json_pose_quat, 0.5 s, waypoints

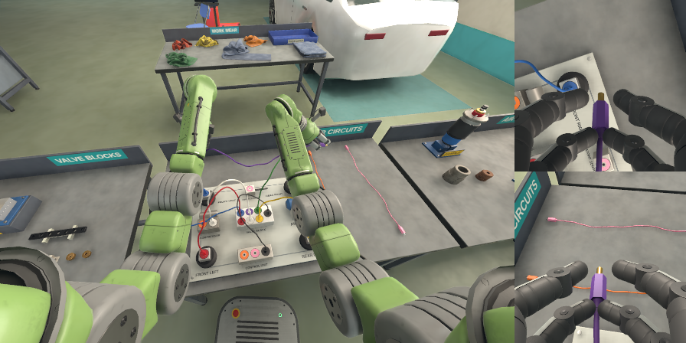R 667 -226 328, 25 -70 -67, -94 -34 0, 19, tips 19 -17 147, 18 18 147, -18 5 144, -18 -12 147. L 635 246 302, 3 24 -97, 99 -16 -1, 19, tips 18 18 147, 18 -17 146, -18 -9 146, -18 10 146. Base. Camera 111 3 821, 63 2 -78, 3 -100 0
{"right": {"position": [0.667, -0.226, 0.328], "rotation": [0.232, 0.748, -0.525, 0.332], "gripper": 0.019, "thumb": [0.019, -0.017, 0.147], "index": [0.018, 0.018, 0.147], "middle": [-0.018, 0.005, 0.144], "ring": [-0.018, -0.012, 0.147]}, "left": {"position": [0.635, 0.246, 0.302], "rotation": [0.082, -0.756, -0.643, -0.092], "gripper": 0.019, "thumb": [0.018, 0.018, 0.147], "index": [0.018, -0.017, 0.146], "middle": [-0.018, -0.009, 0.146], "ring": [-0.018, 0.010, 0.146]}, "base": [0.000, 0.000, 0.000]}

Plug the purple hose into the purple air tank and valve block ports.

{"right": {"position": [0.611, -0.214, 0.305], "rotation": [0.141, 0.759, -0.607, 0.190], "middle": [-0.018, -0.011, 0.136], "ring": [-0.018, 0.003, 0.141]}, "left": {"position": [0.606, 0.181, 0.303], "rotation": [0.045, -0.773, -0.631, -0.051], "thumb": [0.018, 0.018, 0.146], "middle": [-0.017, 0.001, 0.142], "ring": [-0.020, 0.000, 0.142]}}
